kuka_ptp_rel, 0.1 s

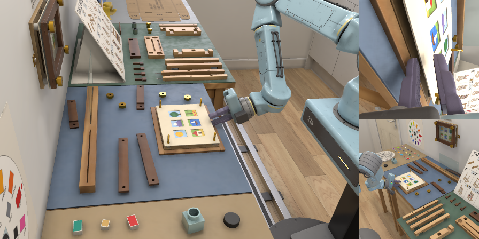R joints 67 78 28 142 122 86 16, 434 -151 22, 91 1 -41, 41 0 91, 16. Torso joints 583. Base. Camera 717 724 640, -16 -81 -56, -99 15 6

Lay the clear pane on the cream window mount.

PTP_REL {A1 -0.17, A2 -0.33, A3 -0.07, A4 0.05, A5 0.61, A6 -0.55, A7 0.53}
